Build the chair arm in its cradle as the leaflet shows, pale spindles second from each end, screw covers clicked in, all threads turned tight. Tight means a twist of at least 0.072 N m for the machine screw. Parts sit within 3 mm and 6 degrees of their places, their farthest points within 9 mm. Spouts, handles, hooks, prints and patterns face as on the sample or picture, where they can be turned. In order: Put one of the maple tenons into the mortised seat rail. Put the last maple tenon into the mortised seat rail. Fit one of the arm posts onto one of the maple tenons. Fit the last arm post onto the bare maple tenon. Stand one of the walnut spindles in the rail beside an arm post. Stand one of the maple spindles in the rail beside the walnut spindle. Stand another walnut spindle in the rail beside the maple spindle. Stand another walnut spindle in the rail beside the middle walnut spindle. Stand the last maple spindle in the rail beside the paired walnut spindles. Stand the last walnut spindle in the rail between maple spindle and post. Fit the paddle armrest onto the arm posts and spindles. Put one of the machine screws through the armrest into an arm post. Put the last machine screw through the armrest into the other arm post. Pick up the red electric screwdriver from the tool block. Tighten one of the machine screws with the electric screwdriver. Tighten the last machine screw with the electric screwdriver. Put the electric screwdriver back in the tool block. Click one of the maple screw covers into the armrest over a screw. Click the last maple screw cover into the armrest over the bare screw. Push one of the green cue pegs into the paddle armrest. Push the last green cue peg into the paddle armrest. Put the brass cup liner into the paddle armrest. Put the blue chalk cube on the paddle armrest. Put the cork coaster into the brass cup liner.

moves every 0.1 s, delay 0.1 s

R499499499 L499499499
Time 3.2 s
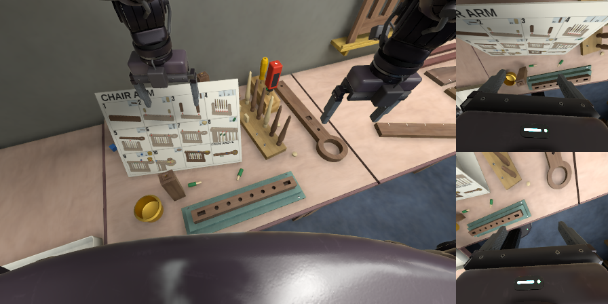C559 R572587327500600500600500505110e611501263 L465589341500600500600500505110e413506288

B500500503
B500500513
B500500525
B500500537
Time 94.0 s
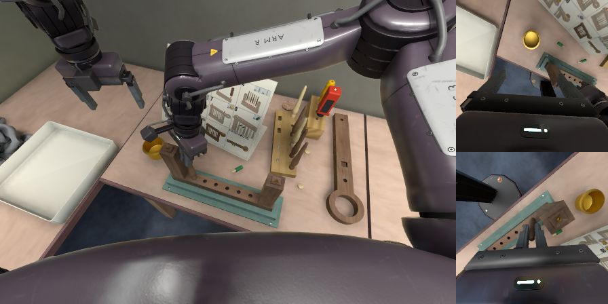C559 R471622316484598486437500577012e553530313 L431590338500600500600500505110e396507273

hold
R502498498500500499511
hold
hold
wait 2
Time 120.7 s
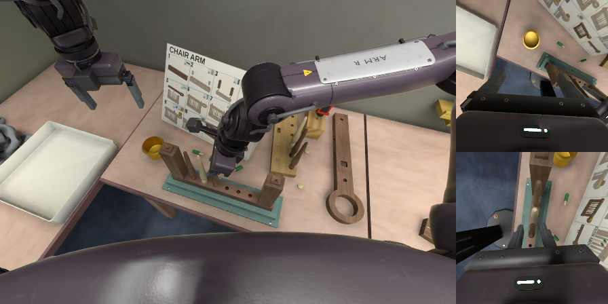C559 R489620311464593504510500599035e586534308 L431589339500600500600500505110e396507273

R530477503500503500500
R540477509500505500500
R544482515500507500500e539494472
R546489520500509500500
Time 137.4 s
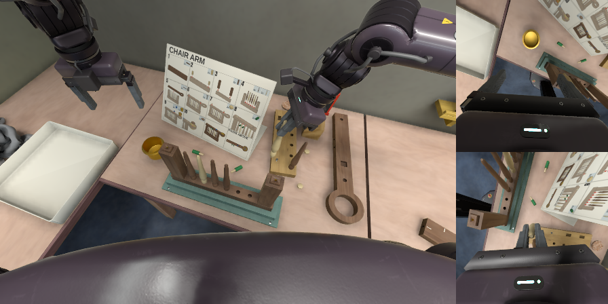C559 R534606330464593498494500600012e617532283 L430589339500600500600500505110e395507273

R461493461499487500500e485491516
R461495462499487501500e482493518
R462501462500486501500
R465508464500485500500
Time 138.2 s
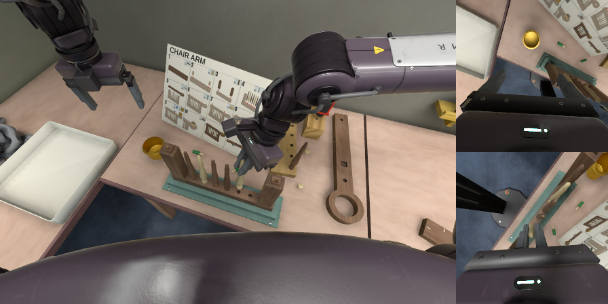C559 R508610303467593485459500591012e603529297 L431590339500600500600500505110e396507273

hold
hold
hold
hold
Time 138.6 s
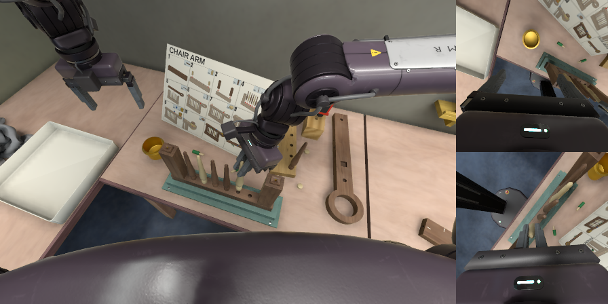C559 R508611303467593485459500591012e602529298 L430590339500600500600500505110e395507273

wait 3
R501500499
hold
R501499499
hold
hold
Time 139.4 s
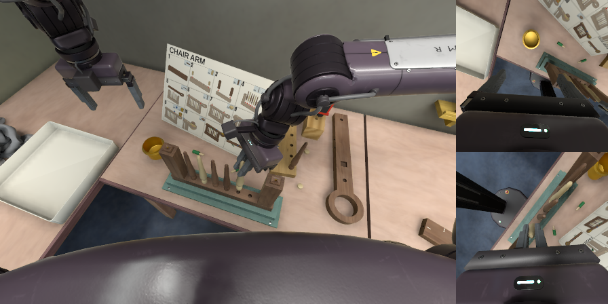C559 R508611304467593485459500591012e602530298 L430590339500600500600500505110e395507273

R501508499
R500516499499500501500
R500515498
R501512498
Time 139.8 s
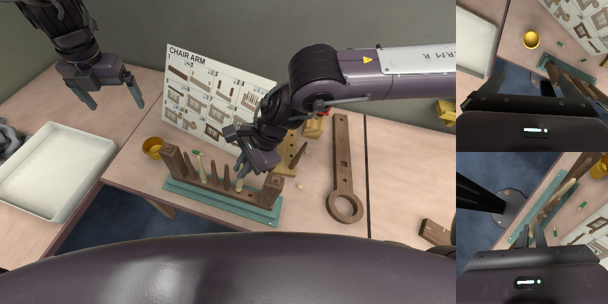C559 R508615304466593484459501591012e602532298 L430590339500600500600500505110e396507274

R501510499e498502502
R501509499
R501507498
hold
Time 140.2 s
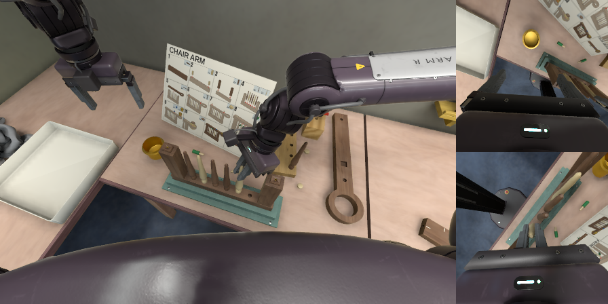C559 R508618304466593485459500591012e602532299 L430589339500600500600500505110e395507274

hold
R501511499
R501516498
R500518498
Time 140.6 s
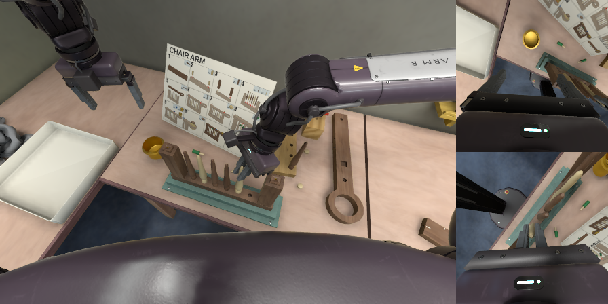C559 R508619304466593484459500591012e602533300 L430589339500600500600500505110e396507274

R500517498
hold
hold
R502511499
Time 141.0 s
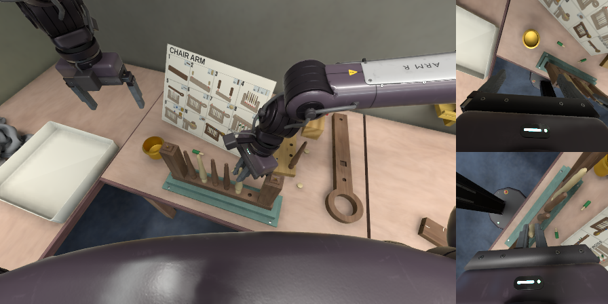C559 R508621305466593485459500591012e601535301 L430589339500600500600500505110e396507275

R502508499
hold
R501507498
hold
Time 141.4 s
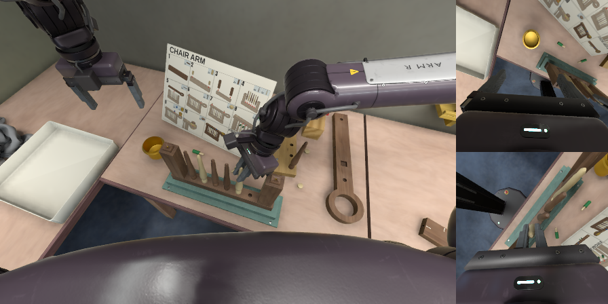C559 R508621304466593484459500591012e602534300 L430589339500600500600500505110e396507274

hold
R501503498
R502499498
R502498499
hold
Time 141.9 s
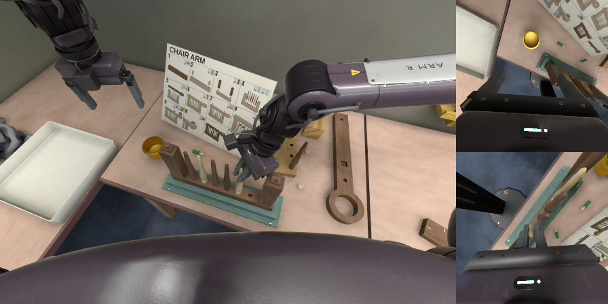C559 R508621304466593484459500591012e602534299 L430589339500600500600500505110e396507273

R501498498
hold
R501498499500500499523
hold
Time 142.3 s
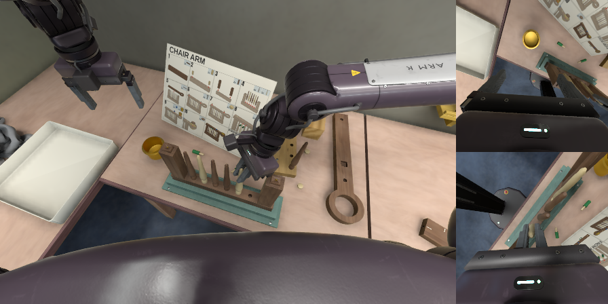C559 R508621303466593485459500591012e602534299 L431589338500600500600500505110e396507273

hold
hold
hold
hold
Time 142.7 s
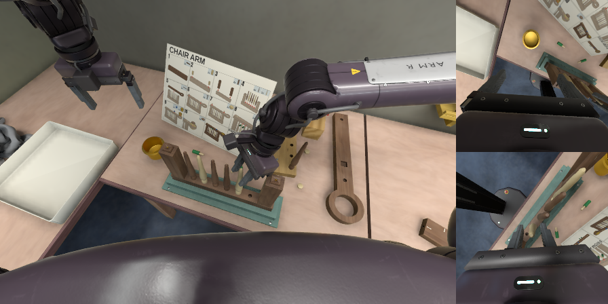C559 R508620304466593484459501591035e602534299 L430589338500600500600500505110e395507273

R502499499
R509491502
R517482507
R527477514e519489481
R535478519e520490478
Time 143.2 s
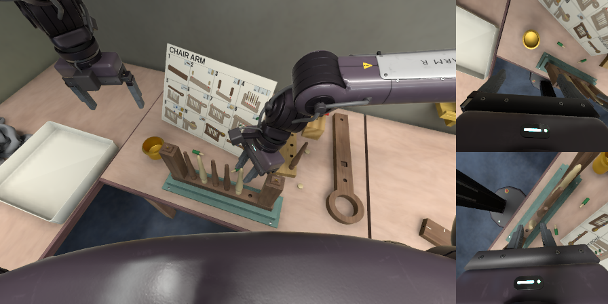C559 R512616305467593484459501591035e605533296 L431589338500600500600500505110e396507273

R539486523e518496480
R542498524e516501483
R544507524500500499500
R544512523501500499500
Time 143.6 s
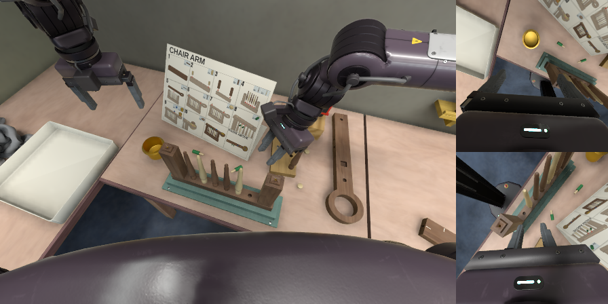C559 R528611316466593484459500591035e614531287 L430589339500600500600500505110e395507274

R543514521
R543515520
R542515520
R541515519
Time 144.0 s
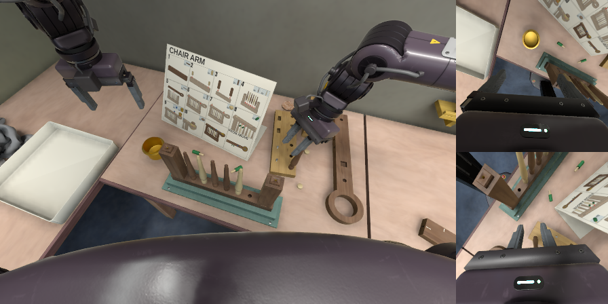C559 R547617326467593485459500591035e619534281 L430590339500600500600500505110e395507273

R533513516e500501501
R523509511e498498503
R511504505
R503501500
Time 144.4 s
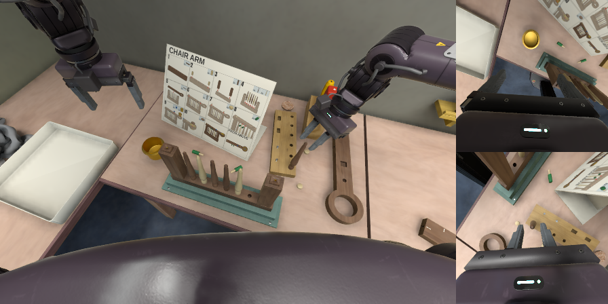C559 R562623333467593485459500591035e619535280 L430590338500600500600500505110e395507273

hold
hold
hold
hold
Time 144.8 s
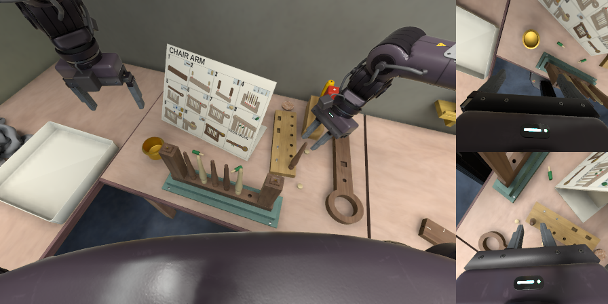C559 R563623334467593485459500591035e620535280 L430590339500600500600500505110e395507273

R498499499
hold
hold
hold
R495510497
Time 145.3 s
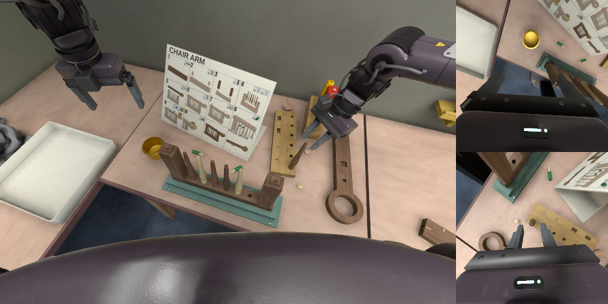C559 R563623334467593485459500591035e619535280 L430590338500600500600500505110e395507273

R492520495
R491522495
R493518496
R496510497
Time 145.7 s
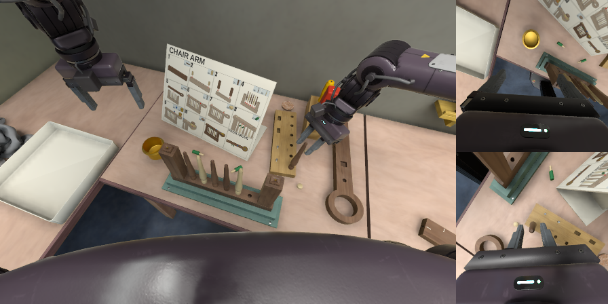C559 R560630333467593485459500591035e619538282 L430590339500600500600500505110e395507273

hold
hold
hold
hold
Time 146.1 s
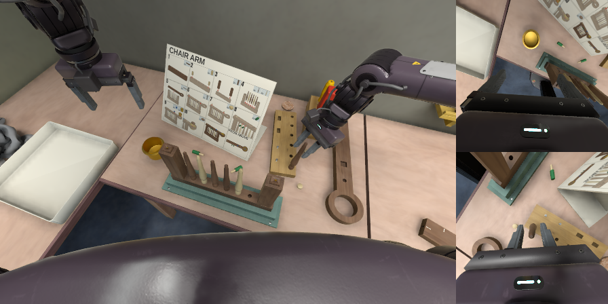C559 R559633332467593485459500591035e618539283 L430590338500600500600500505110e395507273

R500500499500500500465
hold
hold
hold
hold
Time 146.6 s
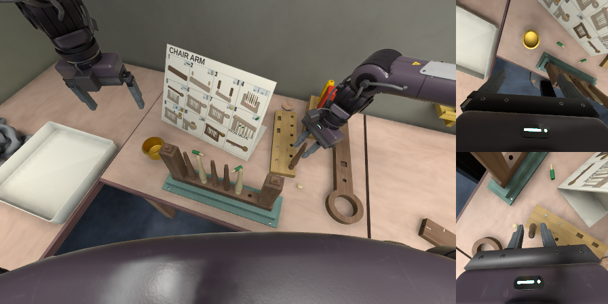C559 R559633332467593485459500591032e618539283 L430590338500600500600500505110e395507273

hold
hold
hold
R499493499
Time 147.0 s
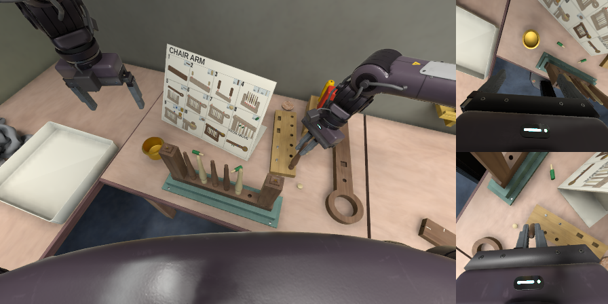C559 R559633332467593485459500591012e618539283 L430590338500600500600500505110e395507273

R499482499
R496472497501498499500
R488465493501494500500
R477465489500489500500e489481509
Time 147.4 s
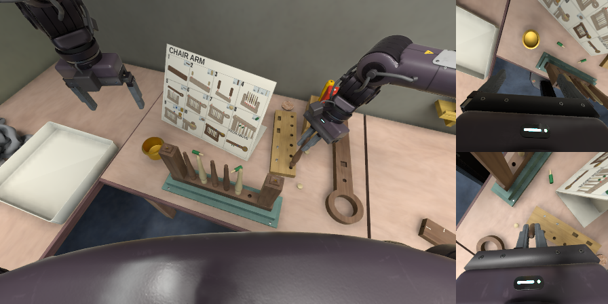C559 R558624331468594485457499590012e619537281 L430590338500600500600500505110e395507273

R467469484499485500500e483480516
R461475480499483500500
R458479477500482500500
R459481475500482500500
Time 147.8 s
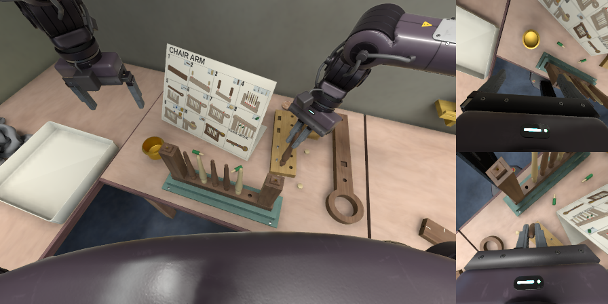C559 R543611324472593478437500578012e614529286 L430589339500600500600500505110e395507273

R461482473500483500500
R463484471500483501500
R466486470500482501500
R472493469500482500500e477488514
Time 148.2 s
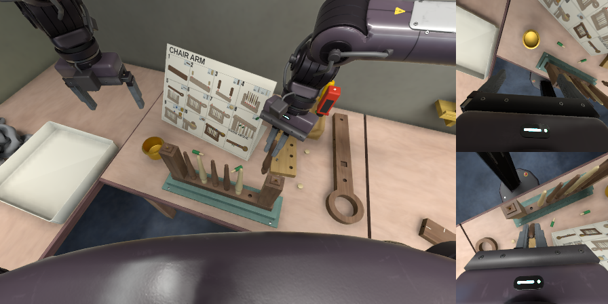C559 R526604312479594471419500558012e605524293 L430589338500600500600500505110e395507273

R480504469500483500500
R488514474499486501500
R495519483499491501500
R499516491500496500500
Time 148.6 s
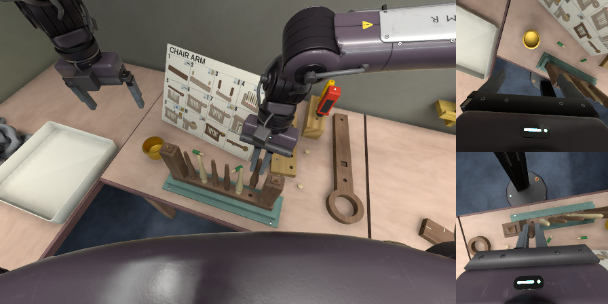C559 R519607301487593467407500537012e597522299 L431589339500600500600500505110e396507274

R501508496
hold
hold
hold
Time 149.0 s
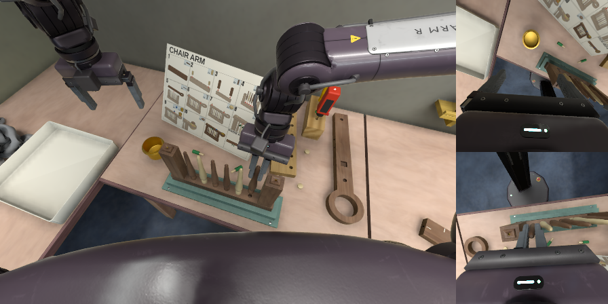C559 R518610299487593467406500535012e596524300 L430589338500600500600500505110e395507273

hold
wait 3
R502500499
hold
hold
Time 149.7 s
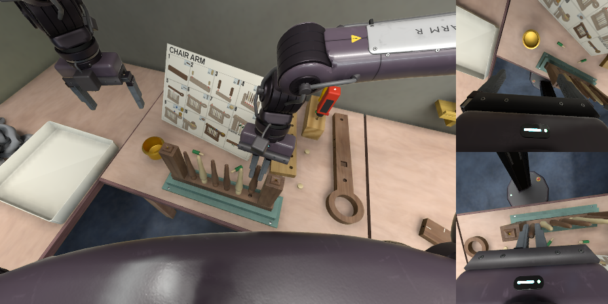C559 R519611300487593467407500536012e596524300 L430589339500600500600500505110e396507273

hold
R500507498
R501515498
R501515499
R500511499500500501500
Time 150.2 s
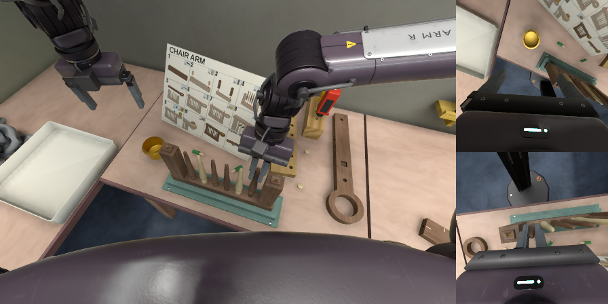C559 R519614299488593466407500536012e596525301 L430589339500600500600500505110e396507273

R500510498
R501509499500500500500
R501507499
hold
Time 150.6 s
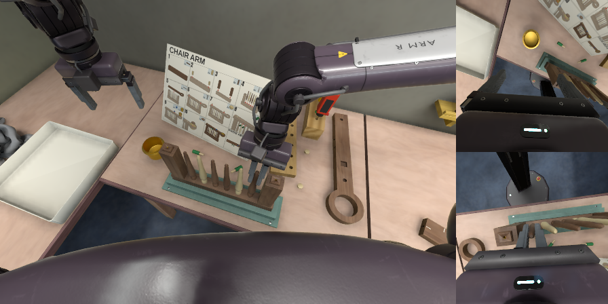C559 R518618300487593466406500535012e595528302 L430589339500600500600500505110e395507274

hold
R501510499
R501515499
R501517498e496505504
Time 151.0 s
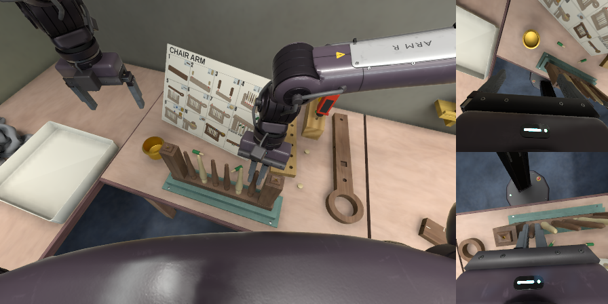C559 R518619300487593466406500535012e595528303 L430590339500600500600500505110e396507274

R502517498
R502513498
hold
R502510499
